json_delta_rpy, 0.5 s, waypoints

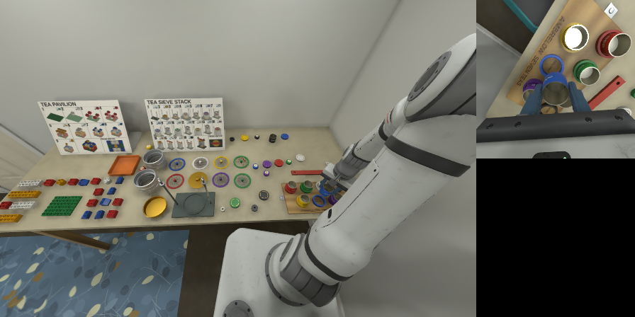R 383 -178 107, 1 0 -100, 61 79 1, 43. Base. Head 8 51. Camera -2 161 731, 62 9 -78, 14 -99 0

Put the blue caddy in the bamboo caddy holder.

{"arm": {"position": {"x": -15.8, "y": 7.0, "z": -2.7}, "rotation": {"roll": 0.1, "pitch": 0.3, "yaw": 0.0}, "grip": 0.29}, "base": {"forward": 0.2, "left": 0.0, "turn_left": 0.0}}
